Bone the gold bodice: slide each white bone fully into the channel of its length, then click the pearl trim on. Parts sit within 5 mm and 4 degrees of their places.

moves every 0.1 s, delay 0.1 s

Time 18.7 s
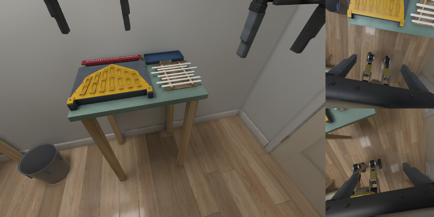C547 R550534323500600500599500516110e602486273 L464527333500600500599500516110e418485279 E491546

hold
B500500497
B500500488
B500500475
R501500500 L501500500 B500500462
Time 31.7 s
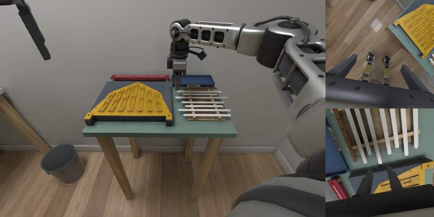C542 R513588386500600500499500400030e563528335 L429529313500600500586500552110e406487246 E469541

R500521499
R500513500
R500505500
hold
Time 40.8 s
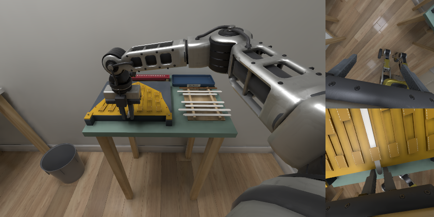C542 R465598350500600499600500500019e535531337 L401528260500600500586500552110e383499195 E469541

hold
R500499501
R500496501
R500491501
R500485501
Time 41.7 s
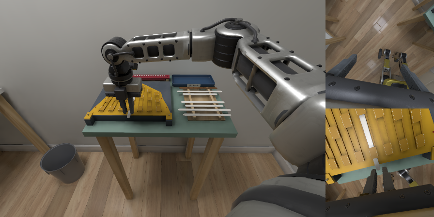C542 R466590350500600499600500494015e536528337 L401528260500600500586500552110e383499195 E469541

R520498506500518500500
R521499507500520500500
R522500506500520500500
R522501506500520500500
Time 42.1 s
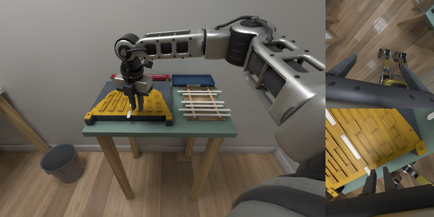C542 R475589353499600499594500467018e544527337 L401528260500600500586500552110e383499195 E469541

R522501507500520500500
R522500507500520499500
R522500506500520499500
R522500506500520500500
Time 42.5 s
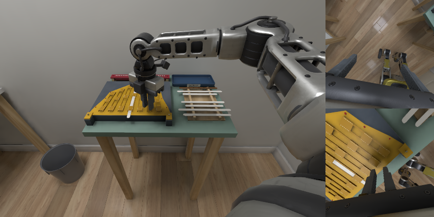C542 R484589356500600500581500441018e553527337 L401528260500600500586500552110e383499195 E469541

R522500507500520500500
R521500506500519500500e517497496
R521500506500519500500
R522500506500520500500
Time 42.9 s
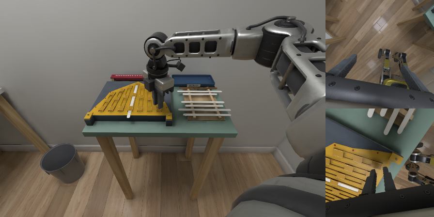C542 R494590358499600500560500420018e561527335 L401528260500600500586500552110e383499195 E469541

R523500506500520499500
R522500507500520499500
R521500507500520500500
R522500506500520500500
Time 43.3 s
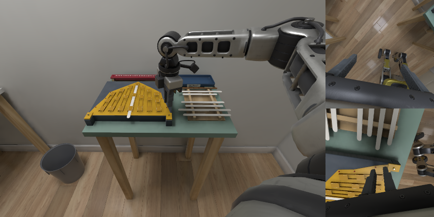C542 R503590361500600500533500406018e568527333 L401528260500600500586500552110e383499195 E469541

R521503506500519500500
R520507506500518500500
R516511505500515500500
R511514503500510500500
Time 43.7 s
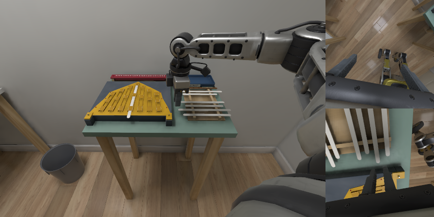C542 R512592364499600500506500400018e575528330 L401528260500600500586500552110e383499195 E469541

R506513501500505499500
R503509501
R500505501
R500502500500500500500
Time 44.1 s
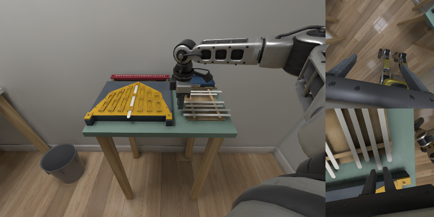C542 R515596364500600500499500400018e577530330 L401528260500600500586500552110e383499195 E469541

hold
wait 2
R500501500
R500503500
R500506499
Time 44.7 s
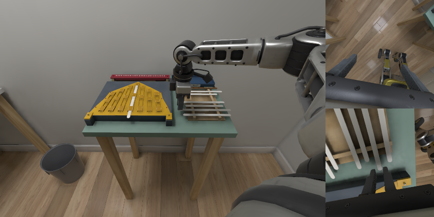C542 R514597364500600500499500400018e577530330 L401528260500600500586500552110e383499195 E469541

R500508499
R500509500
R500508500
R500506500
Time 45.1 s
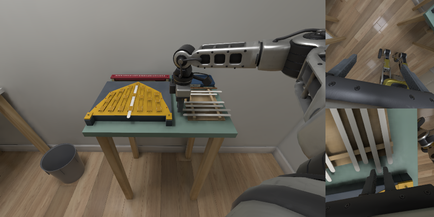C542 R515600364500600500499500400018e576531330 L401528260500600500586500552110e383499195 E469541

R499504500
hold
R500501500
R500500500500500500482
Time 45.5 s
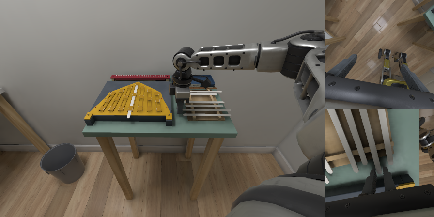C542 R514602364500600500499500400018e576532330 L401528260500600500586500552110e383499195 E469541

hold
hold
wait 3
R500497500
R500492500e501493499
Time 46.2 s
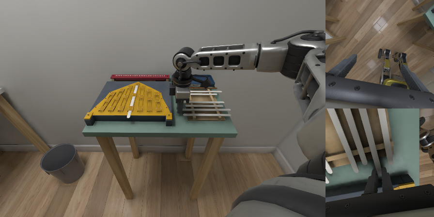C542 R514602364500600500499500400011e576532330 L401528260500600500586500552110e383499195 E469541

R500486500
R500481500
R501478500
R500478500
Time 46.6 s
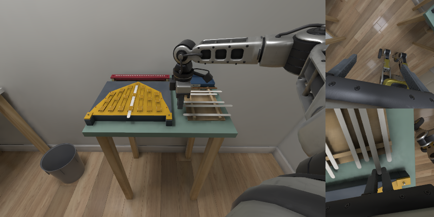C542 R514595364500600500499500400011e577529330 L401528260500600500586500552110e383499195 E469541

R500484500
R500490500500500500500
R500495500
hold
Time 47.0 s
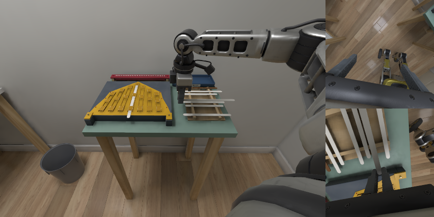C542 R514589364500600500499500400011e577527329 L401528260500600500586500552110e383499195 E469541

hold
hold
R497500497500498500500
R493500493500495500500
R487500487500490500500
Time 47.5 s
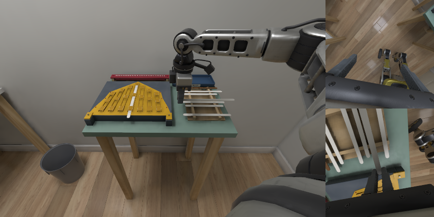C542 R513588363500600500501500400011e577527329 L401528260500600500586500552110e383499195 E469541

R481500481500486500500
R477500476500484500500
R475501474500482500500
R474501474500481500500
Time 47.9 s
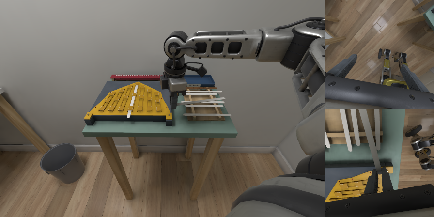C542 R505588355500600500522501402011e574527331 L401528260500600500586500552110e383499195 E469541

R473500474499481500500
R473500473499482500500e479495507
R474500473500482501500e479494506
R474500473500481501500
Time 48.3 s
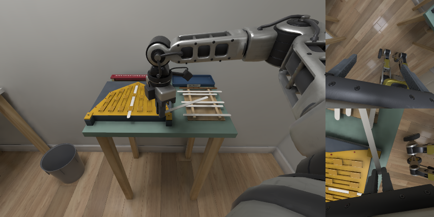C542 R494589343500600500548500412011e566526334 L401528260500600500586500552110e383499195 E469541

R474500473500481500500
R473500474500482500500
R474500474499482500500
R474500473499481500500
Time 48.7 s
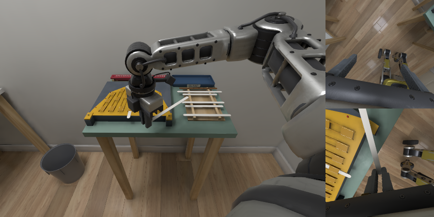C542 R482589332500600500570500429011e555525336 L401529260500600500586500552110e383499195 E469541

R474500473500481500500
R474500473500481500500
R473500474500481501500
R473501474500482501500e469499498
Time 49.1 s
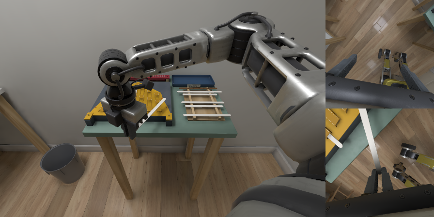C542 R471589320500600500588500452011e542525337 L401529260500600500586500552110e383499195 E469541

R474503474500482500500e467498496
R474507474500481500500e467502495
R474510474499482500500e468506494
R477512477499484500500e470507493
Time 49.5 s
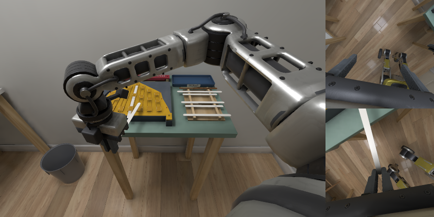C542 R460591309500600500597500478011e528525336 L401528260500600500586500552110e383499195 E469541

R482512481500487500500
R488509488500491501500
R493506494500496501500
R497503498
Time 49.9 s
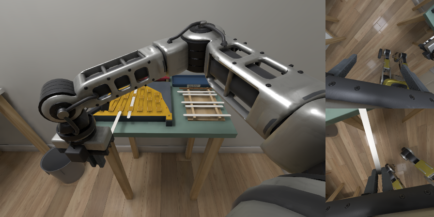C542 R453596302500600499600500494011e518528333 L401529260500600500586500552110e383499195 E469541

R500501499500499500500
hold
R500500500500500500500
hold
R500501501
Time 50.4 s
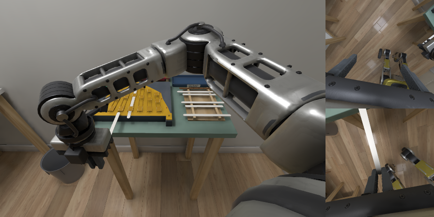C542 R452596302500600499600500495011e517529333 L401529260500600500586500552110e383499195 E469541

R500502501
R500503502500501500500
R500504502
R500503504
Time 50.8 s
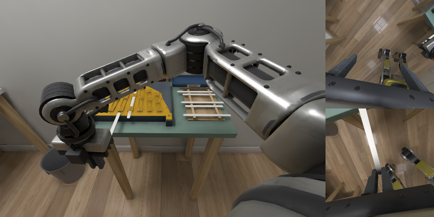C542 R452597302500600499600500494011e517529333 L401529260500600500586500552110e383499195 E469541

R500502507
R500501513
R501500519
R502500530
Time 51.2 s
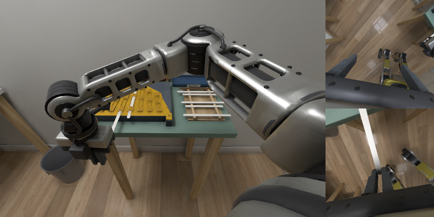C542 R452598307500600499600500494011e518530333 L401529260500600500586500552110e383499195 E469541

R502500539
R502500546
R502500548500500500500
R503500549
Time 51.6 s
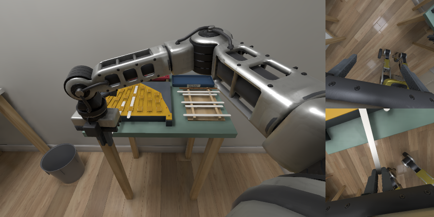C542 R453598324500600499600500494011e523530335 L401529260500600500586500552110e383499195 E469541

R503500549
R502500545
R502500538
R501499526
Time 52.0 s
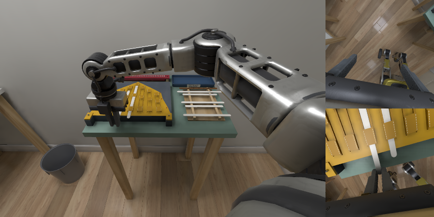C542 R454598343500600498600500494011e525532336 L401529260500600500586500552110e383499195 E469541

R500499515
R500499507
R500499504
hold
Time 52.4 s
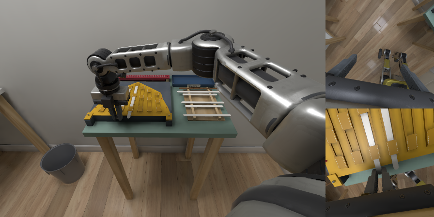C542 R455598349500600499600500494011e525533335 L401529260500600500586500552110e383499195 E469541

hold
hold
R500499500500500500510
R500499500500500500504
hold
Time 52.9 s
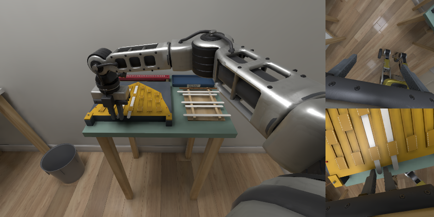C542 R455598350500600498600500494020e525533335 L401529260500600500586500552110e383499195 E469541

R500501500
R500500500
R500497500
R500492500
R500486500
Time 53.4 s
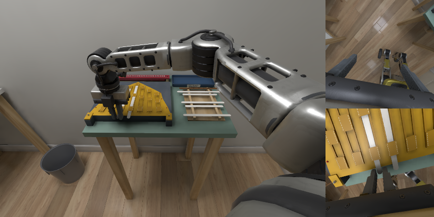C542 R455597350500600499600500494015e525532335 L401529260500600500586500552110e383499195 E469541

R503484502500502500500
R508486506500505500500
R514490511500510500503
R520494515500514500500
